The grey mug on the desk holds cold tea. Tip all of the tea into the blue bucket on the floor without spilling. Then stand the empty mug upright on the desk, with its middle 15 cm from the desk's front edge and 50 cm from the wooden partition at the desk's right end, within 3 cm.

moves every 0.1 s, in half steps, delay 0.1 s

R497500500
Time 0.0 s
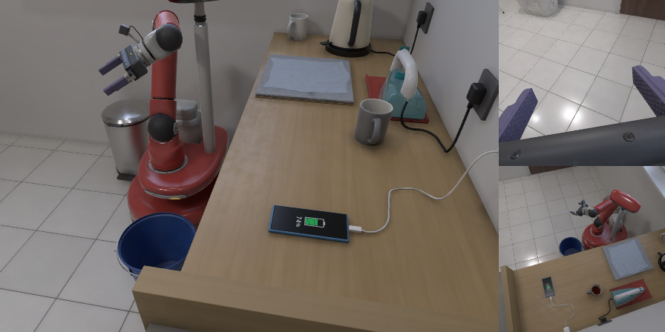C538 R393611495416546470461489591110e422602596

R497496500
R498484501e500484500
R500468500e500466500
R499456498e500456500
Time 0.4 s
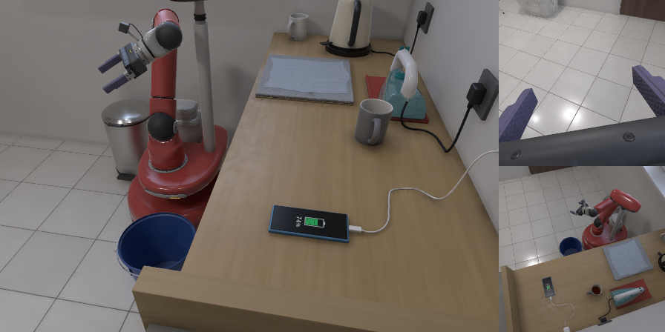C538 R393608495416546470461489592110e421601596

R499448498e500456497
R497448500e500458497
R497458500e500460500
R497462500e500460500
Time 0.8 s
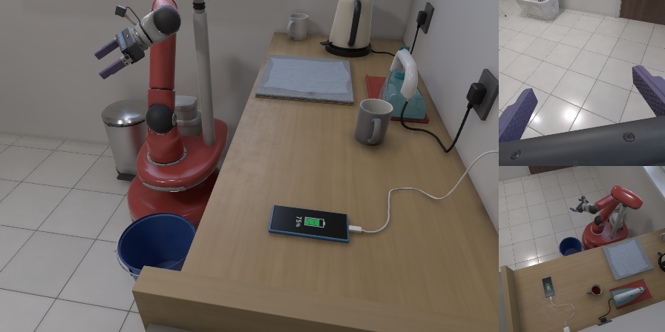C538 R393597495416546470461489591110e422592595

R497460500e500460500
R497460500e500460500
R499462498e500460500
R500462500e500460500
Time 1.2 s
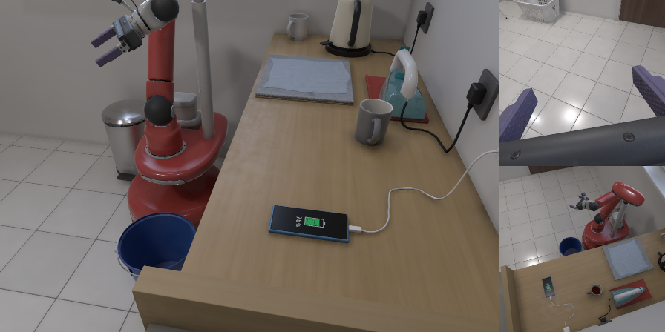C538 R393589495416546470461489592110e422583595

R498468501e501460502
R497480500e500468503
hold
hold
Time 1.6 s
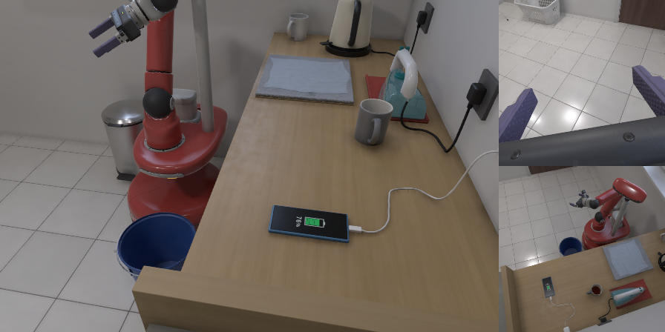C538 R393583495416546470461489591110e422575596

hold
hold
hold
R509500496500496500500
R524500493500492497500
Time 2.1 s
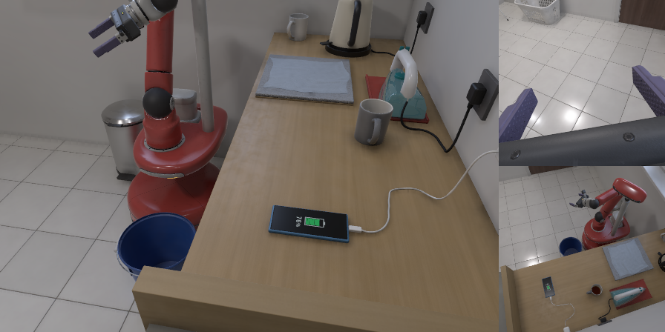C538 R393583495416546470461489591110e421574596

R545502488502484496500
R567502480502476496500
R588504473501470494500
R603504470501466492500
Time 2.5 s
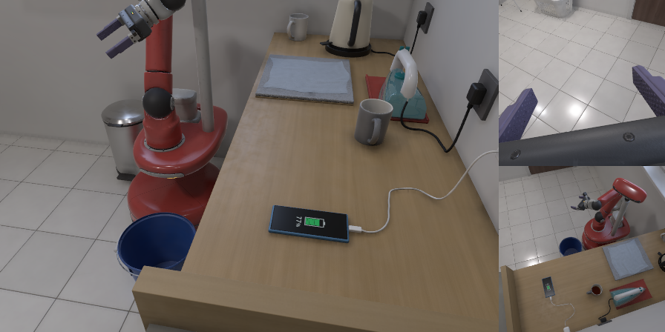C538 R403584493421548461450490586110e420574595

R612506468501462492500
R612506468501462492500
R612506468501462492500
R615506469501462492500
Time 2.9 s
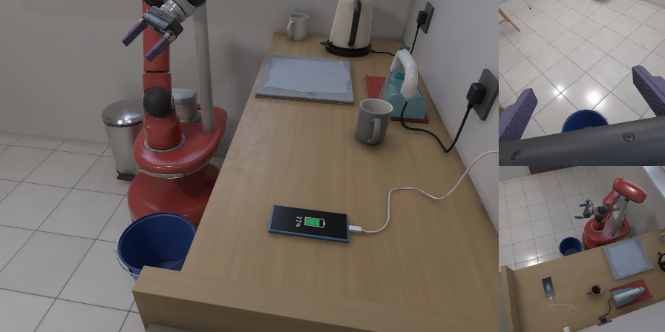C538 R427585486437552442429492570110e417572591

R615506469503462493500
R615506469503462493500
R615506469501462492500
R616506470501462492500
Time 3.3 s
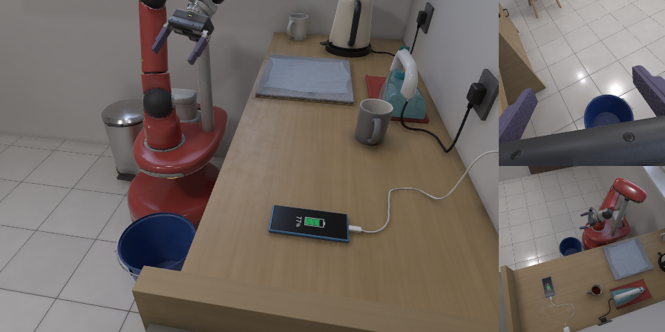C538 R453586480458556428412495547110e417570582

R616508470501462492500
R616508470501462494500
R614506472499462496500
R611506471498462497500
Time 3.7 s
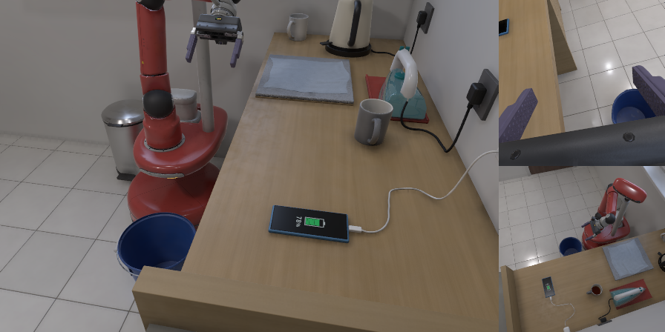C538 R479588474482558421402499521110e418567570

R613506473499460498500
R615506473499460498500
R615506473496460498500
R614508472496460498500
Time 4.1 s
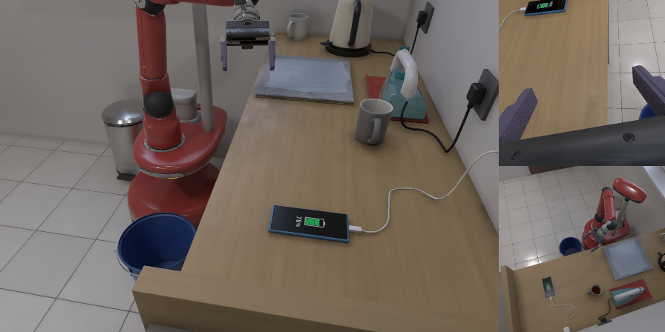C538 R504589468506558419400500492110e422567554

R614508474496460498500
R615508476496460498500
R615506476497460500500
R614506474497460500500
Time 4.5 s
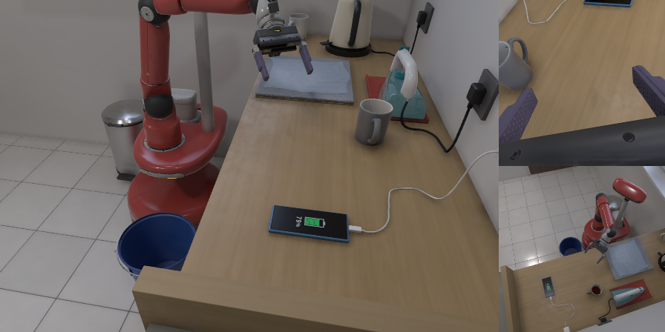C538 R529591463530556423407501464110e429570537

R615508476498460497500e557546414
R612508478498462497500
R596508480496468498500
R579506484496474498500
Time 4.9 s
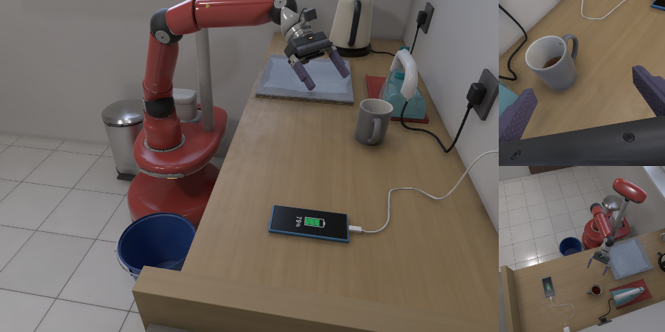C538 R554593458551556435421501439110e442580520

R554500489497480500500
R531500493499488498500
R513498498
R503498500499498498500
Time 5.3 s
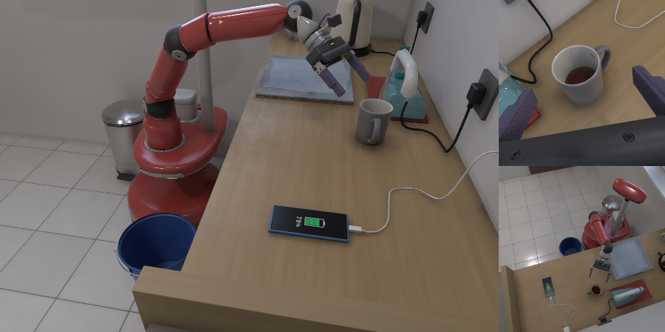C538 R567595455561555443431500427110e451587513

hold
hold
hold
R498498504
R500502503
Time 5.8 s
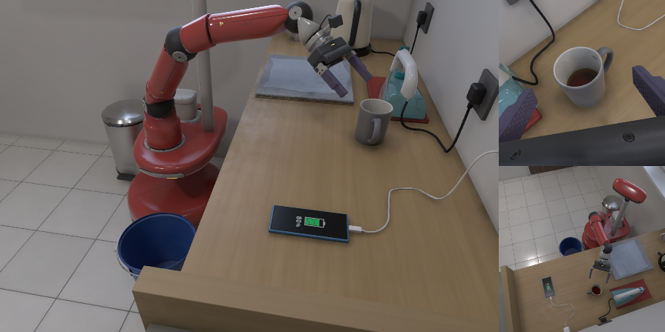C538 R568595455562554443432501427110e451588512

R503508500
R508520497
R513534494
R521546488498500501500
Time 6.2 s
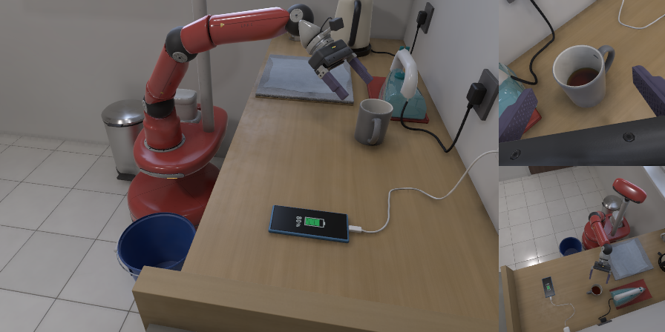C538 R569597454562554443432500427110e451588512

R527554483
R531554481
R530546479
R527536479500500500500
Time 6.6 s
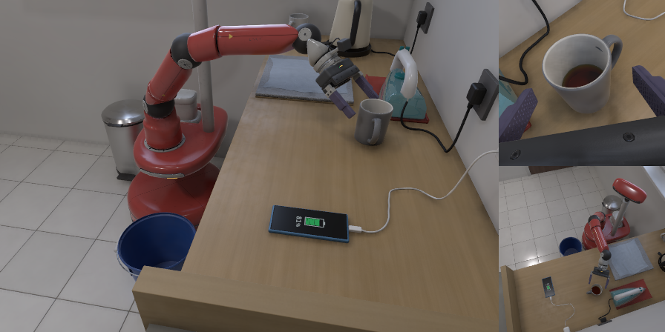C538 R575609451561554443432500427110e456593509

R525528480
R519520482
R514512488
R507504493
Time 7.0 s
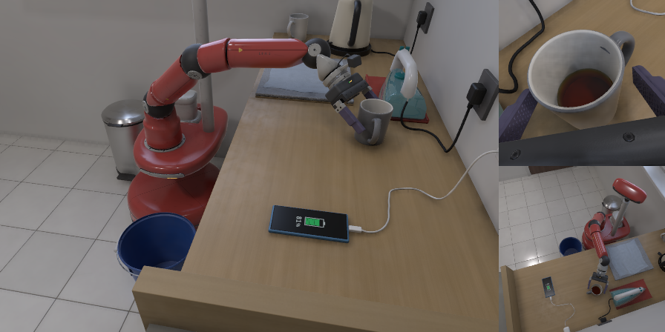C538 R580616446561555443432500427110e463599507

hold
R498498501
R498498504500500500460
R498498501500500500460
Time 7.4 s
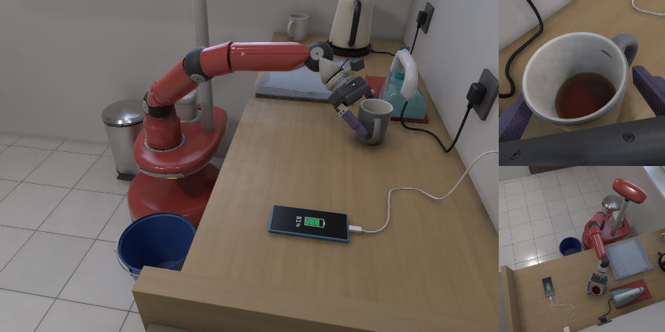C538 R582617445561555443432500427110e464601506

R500498503500500500460
R498498504500500500460
R498498504500500500460
R498498504500500500490
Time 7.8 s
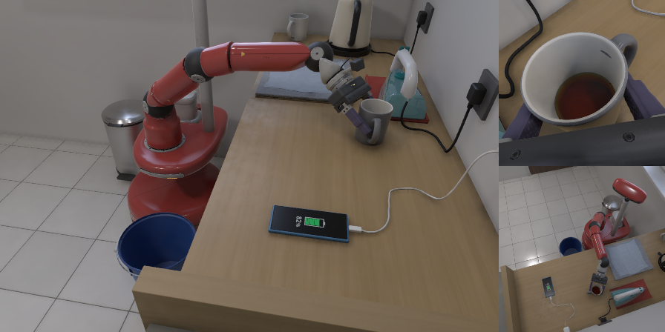C538 R582617445561555443432500427078e464601506

R500496503499500498490
R497486502500500500490
R495474503500500500500
R486456505
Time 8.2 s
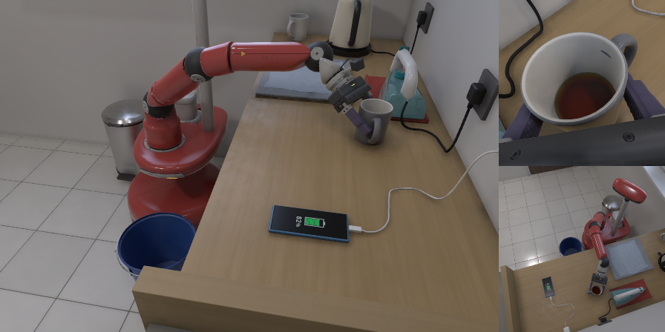C538 R582616445561555443432500427078e464601507

R476444507
R473452507
R479472505
R490488502
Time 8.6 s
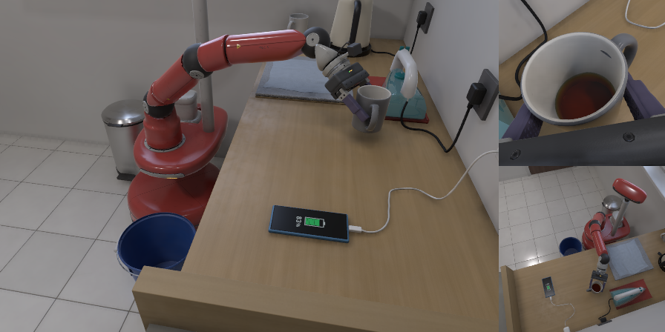C538 R578607446561555443432500427078e462598508

hold
R497496502
hold
R495496503
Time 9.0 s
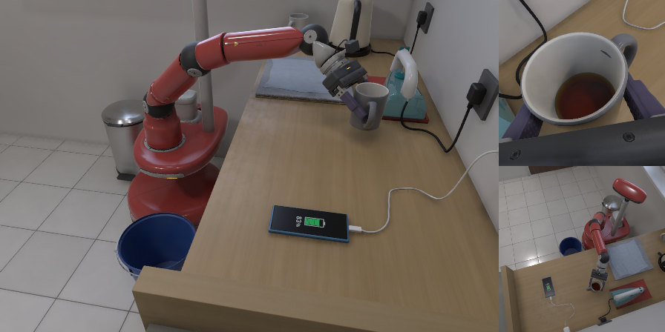C538 R577606446561555443432500427078e461597508

R487494502499502498500
R474494501499506498500
R450492501499512498500e462472502
R428492501500518500500e445460509
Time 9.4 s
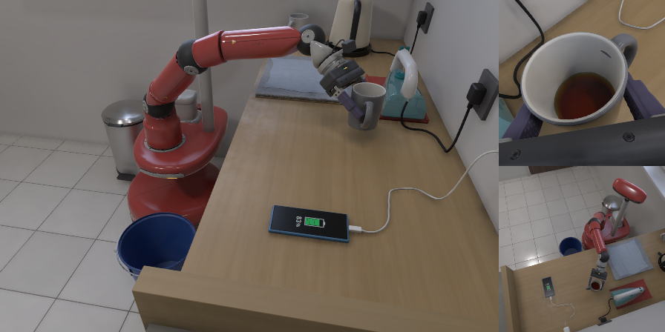C538 R574606445560554441430500428078e458595508

R405490500500522500500
R391490501500526500500
R382490499500528500500
R382492499500530500500
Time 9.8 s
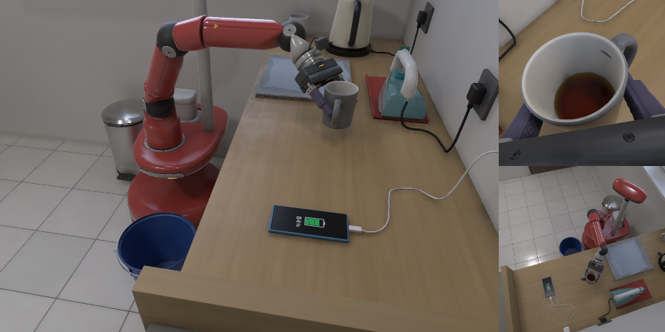C538 R555605445550554432420500441078e443583514

R381492497501530502500
R382490499501530502500
R382490499500530500500
R380490499498530501500
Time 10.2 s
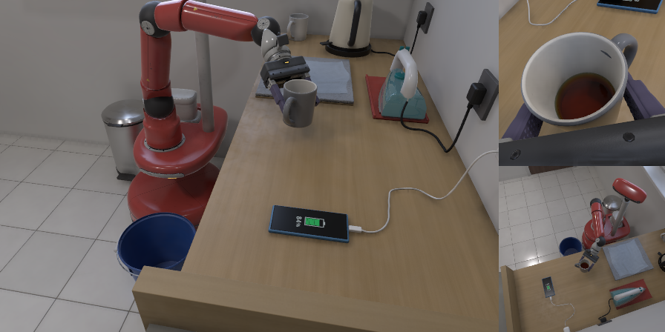C538 R530604444534554423409501460078e430573527

R380490499500532500500
R381492500500532500500
R382498502501532502500
R381504505501534502500
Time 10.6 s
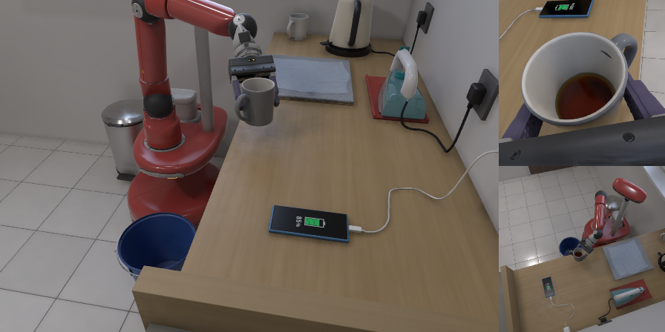C538 R504603444516554417402501482078e423568543

R383514506500536500500
R385524510500538500500
R388534514500538500500
R395542517500538500500
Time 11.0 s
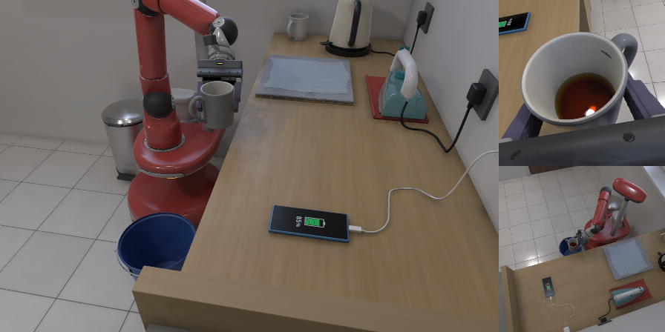C538 R478607445493554416400501508078e420567555

R402552520500538500500
R408562522501540502500
R417572524501540502500
R423580527500538500500
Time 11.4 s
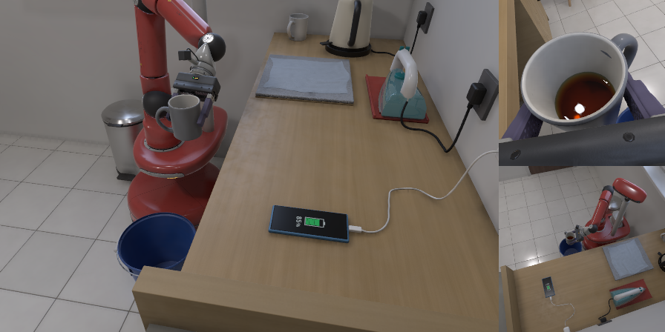C538 R457618449470554422407501537078e419567560

R432586528500538500500
R440590532500538500500
R450596533500536500500
R455598534500534500500
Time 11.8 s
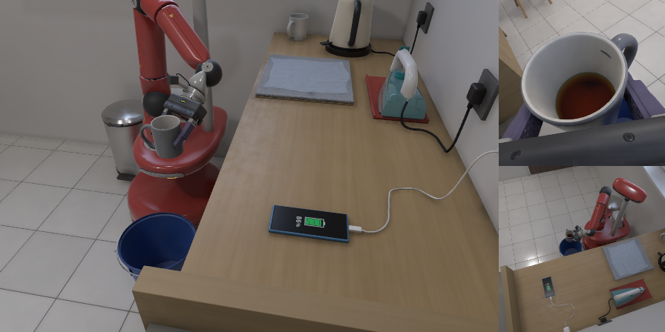C538 R441637455449554434421501562078e420567553

R460600533501532502500
R467602533502530499500e507526398
R472602534502530499500
R474602535500530500500
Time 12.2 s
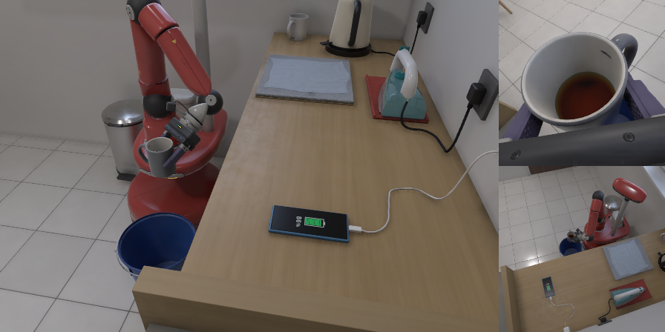C538 R433660462434554448438501579078e421570534

R478604535502530499500
R481604535503530498500
R482604534506530498500
R485604535508530497500
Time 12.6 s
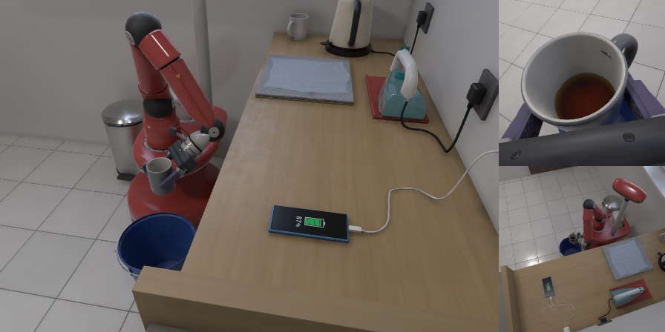C538 R428683469424555465458500591078e425580511

R488606535513530494500e510574410
R490602534518530490500
R495594531520528486500
R504582527521524485500
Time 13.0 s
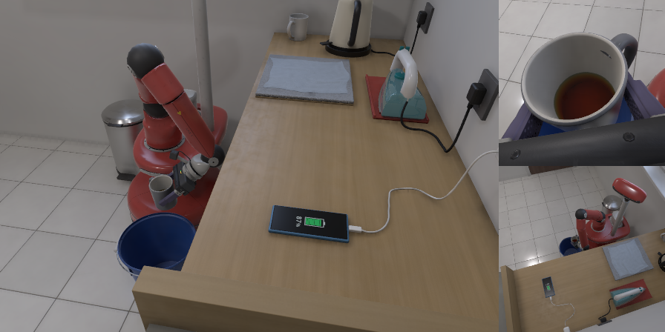C538 R425707476421561488480492598078e428596492

R508566521523522481500
R510550518526518477500
R514536512527514476500
R517526507527512476500
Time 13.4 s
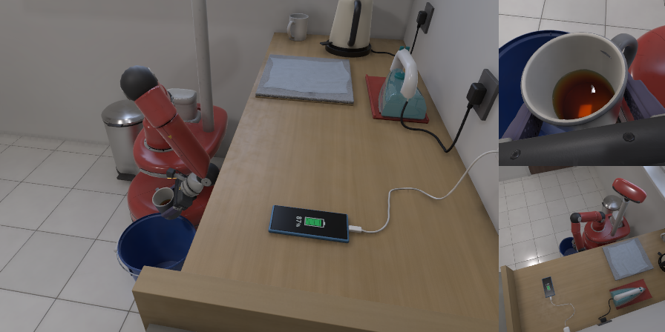C538 R426722481430571513494476597078e423606482

R518516505524510476500e447528481
R517510503523510474500e443528484
R514508502525510473500e445526487
R513506501525508473500
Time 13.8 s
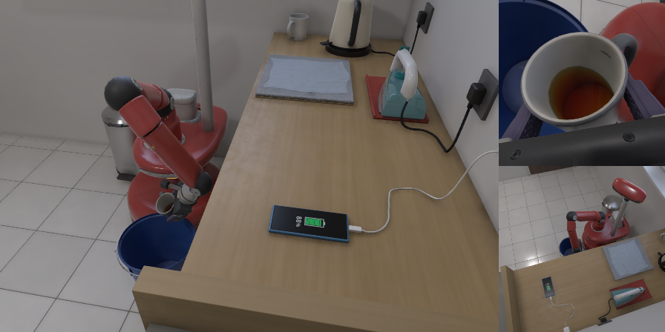C538 R430727482446578532496459591078e411612478

R513502498523508474500
R512498496523510474500
R509496496522510472500
R508496497522508472500
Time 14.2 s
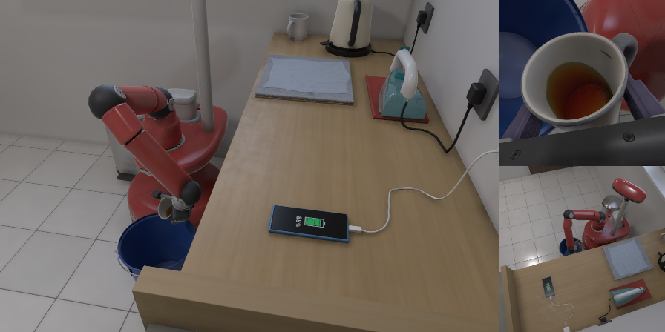C538 R433729482465579550492444582078e400618476

R507494495521508474500
R505492494521510474500
R503488493521510474500
R503488493519510472500
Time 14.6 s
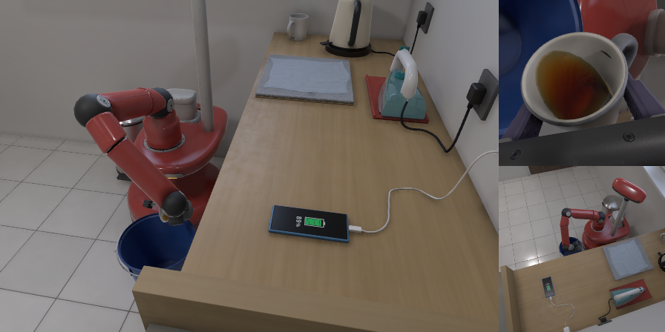C538 R435728480485575564484434573078e388624476

R501488492519508472500
R500486490518508473500
R498484490517510471500
R496482491517510471500
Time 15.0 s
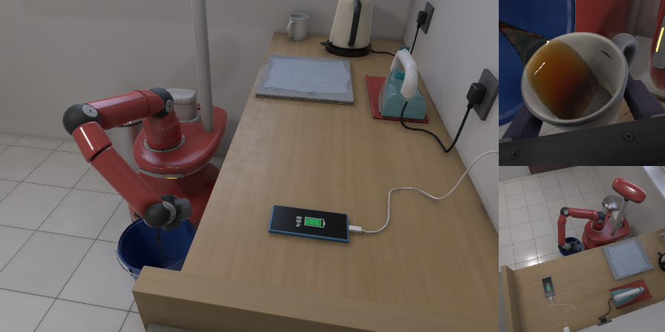C538 R435726478504566575474428565078e378632476

R496484491517508471500
R496484491515508473500
R495484489515510473500e462550509
R493484490515510473500
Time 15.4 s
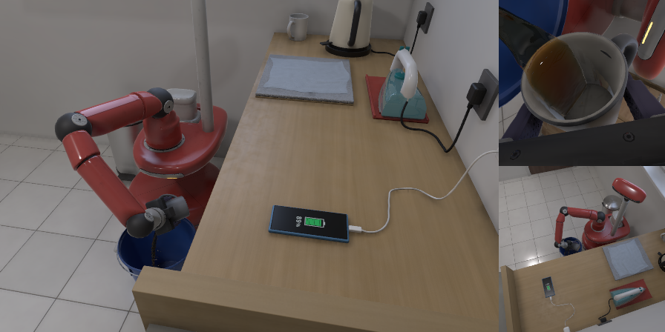C538 R435722476523554581463428558078e370641478

R493486490515508473500
R493488490513508474500
R491488491512508475500
R493490493510506476500
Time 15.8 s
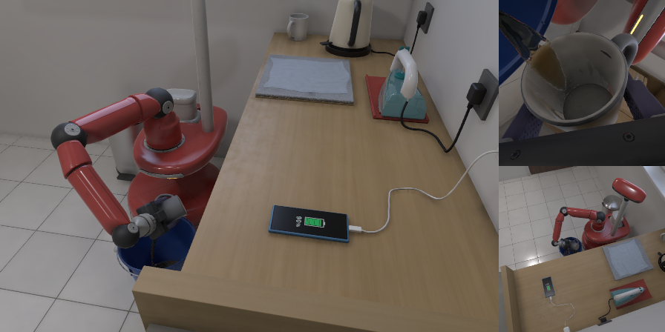C538 R433720473538538584452430553078e363651480

R494492495507504483500
R496494498505502489500
hold
hold
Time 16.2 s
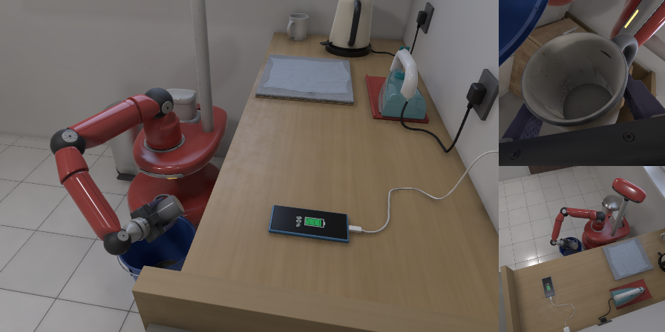C538 R432718472545528585445434551078e360656482

hold
hold
hold
R500496503
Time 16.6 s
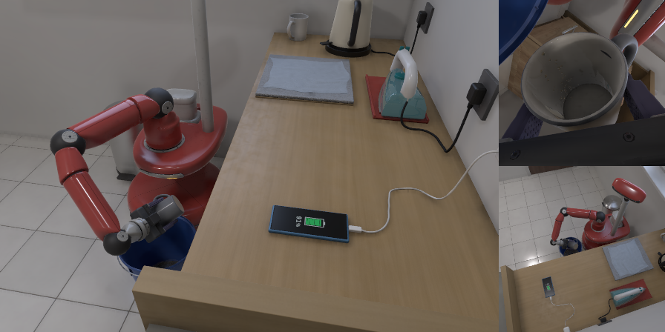C538 R432718472545528585444435551078e360657482

hold
hold
hold
hold
